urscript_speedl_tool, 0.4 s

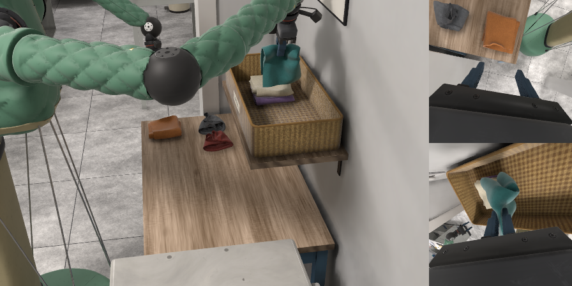R 174 578 1472, -5 93 37, 12 37 -92, 10. L -274 911 2045, 6 91 -42, -99 0 -14, 68. Base. Camera 1871, -2 52 86, 100 3 0

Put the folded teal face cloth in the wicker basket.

speedl(in_tool([0.012, 0.026, 0.065, -0.15, -0.01, 0.00]), a=5) # right
rq_move(243) # right
speedl(in_tool([0.000, 0.000, 0.000, 0.00, 0.00, 0.00]), a=5) # left
rq_move(96) # left
set_base([0.000, 0.000, 0.000])
